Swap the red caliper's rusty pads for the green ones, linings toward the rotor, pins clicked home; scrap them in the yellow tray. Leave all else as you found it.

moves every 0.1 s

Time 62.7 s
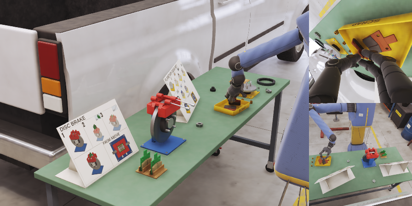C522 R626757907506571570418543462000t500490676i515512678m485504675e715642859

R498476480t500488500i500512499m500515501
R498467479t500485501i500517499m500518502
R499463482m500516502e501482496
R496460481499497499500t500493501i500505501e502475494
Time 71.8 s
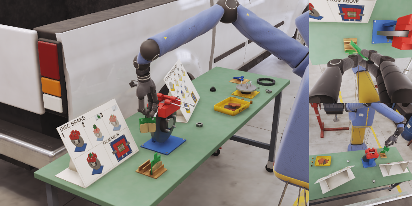C522 R493708729510599510560486579000t500495675i515510678m485504675e586592759

R505473510501537500500e507488495
R504472510501537500500e506491499
R504472511500537500500e506491502
R504474511500537499500e508491503
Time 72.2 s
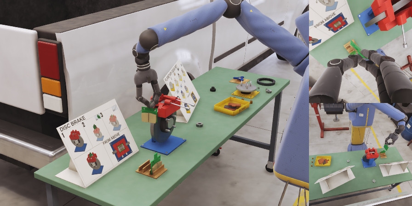C522 R495697733514599504592485537000t500495675i515510678m485504675e590587759

R505474512501537499500e510491505
R506477514501537500500e510492510
R507479517501538500500e511495519
R508483520500537499500e512498524
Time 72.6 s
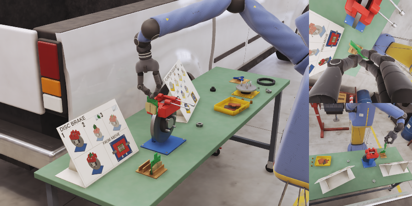C522 R497686740514599495596485477000t500495675i515510678m485504675e596582765

R509486522500537499500e513500528
R509487522500536499500e516499528
R510486522500537499500t500521488e517501532
R510485522500537499500e519502533
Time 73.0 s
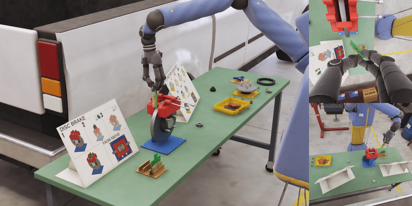C522 R501681750511599488570484431000t500495675i515510678m485504675e603581779

R510487524500537499500e520501532
R511488528500535499500e521504534
R513490533500531499500e521508536
R516495542500522500500e522509535
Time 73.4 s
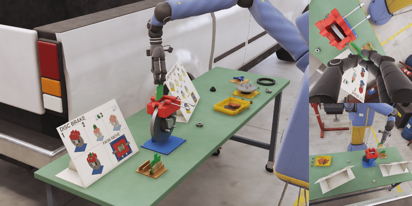C522 R505677762504598483527483405000t500495675i515510678m485504675e614582794

R518500547500512500500e521507530
R517508546e517508525
R515515539e511510521
R509522523e503513516
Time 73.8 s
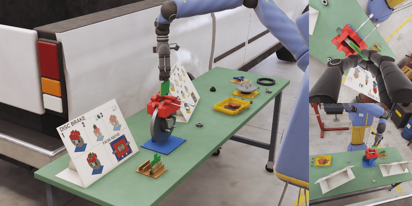C522 R512679780502598482516482403000t500495675i515509678m485504675e623585806

R505523510501500499500i500474486e498515512
R502515501e496510505
Re498504501
R501497498
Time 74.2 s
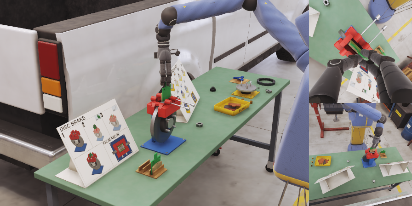C522 R513688785503598483516483403000t500495675i515509678m485504675e623588810

hold
hold
hold
hold
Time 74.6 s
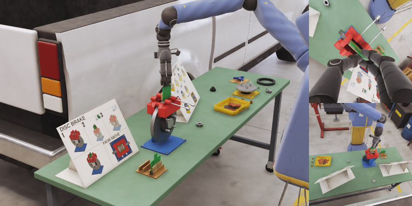C522 R513688785503598483516483403000t500495675i515509678m485504675e623588810

hold
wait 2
R500498497
hold
hold
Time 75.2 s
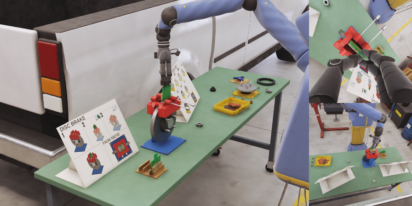C522 R513688785503598483516483403000t500495675i515509678m485504675e623588809

hold
R505499495500501501500
R508501493500502501500
R507505495t500520489
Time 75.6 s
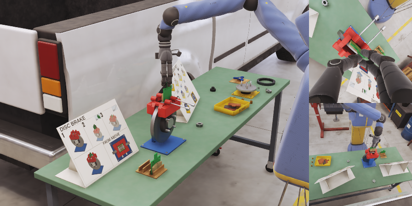C522 R514688784502599483516483403000t500495675i515509678m485504675e625589812

R503509496
R500514497
R499517499
R500519500
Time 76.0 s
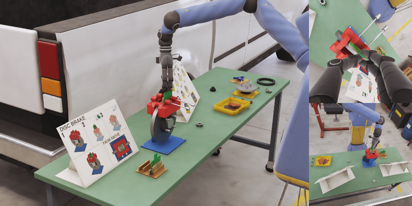C522 R515695783502599483515483403000t500495675i515509678m485504675e624593814

R501520499
R501518499e495512505
R500513498i500473485e496509503
R500506498e496506501
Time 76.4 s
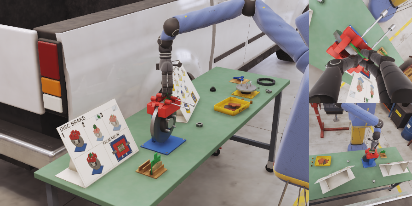C522 R515703784502598483515483403000t500495675i515509678m485504675e623597816

Re497504500
hold
hold
R501499498t500515492i500479489m500490495
R501498498t500505498i500493497m500497499
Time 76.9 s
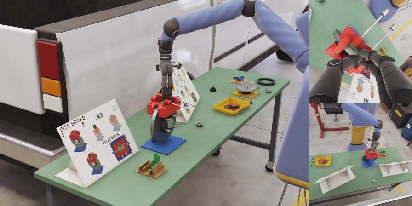C522 R515704783501598483515483403000t500494675i515509678m485504675e623597817

Rt500499500i500501500m500501500
R500497499t500498500i500502500m500502500
Rt500497500i500503500m500503500
R501495498t500496500i500503500m500504500
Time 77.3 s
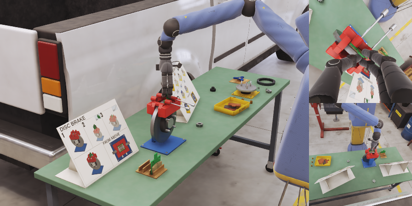C522 R515703784502598483515483403000t500491676i515513679m485507675e623597816

R501484497t500485500i500511499m500514501
R499473493t500479500i500515499m500517502
R496475476t500485500i500511499m500514502e494488486
R493484458500499500500t500494500i500505500e487492482
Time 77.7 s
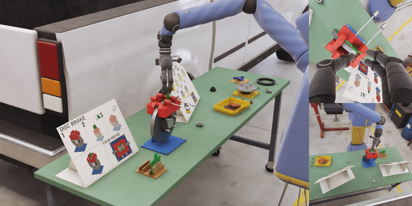C522 R514695777501598483515483403030t500472676i515526678m485523677e623593813

R491493447m500504501e481498482
R490498445500499500500e479502483
R490503447500499501500e478505483
R491507449500498501500
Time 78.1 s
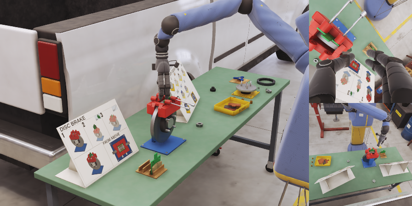C522 R510695755501599483517483403031t500472676i515526678m485525678e615592805

R491511449
R489514449500499500500
R488518451500499501500
R488522453500498501500e473514480
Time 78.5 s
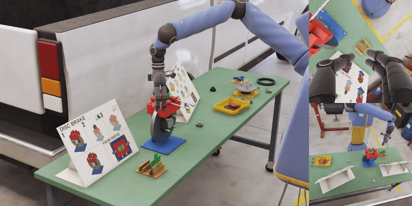C522 R505702735501599484519484403031t500472676i515526678m485525678e604596797

R489525455
R490527457500499501500
R491532463500499501500
R493535469
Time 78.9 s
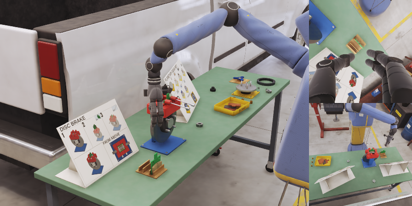C522 R501713720502599484520484403031t500472676i515526678m485525678e593603789

R495538477e482524491
R497539484500500501500
R498538490
R499538495
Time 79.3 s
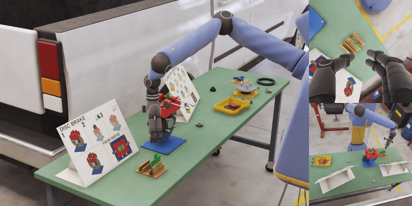C522 R498732712501599484521484403031t500472676i515526678m485525678e586613786

R500534498
R501528499
R501516499
hold
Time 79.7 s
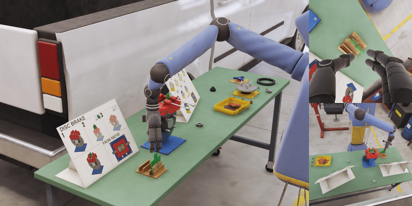C522 R498742712501599484521484403031t500472676i515526678m485525678e583621787

R501499498
hold
hold
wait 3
R500499500
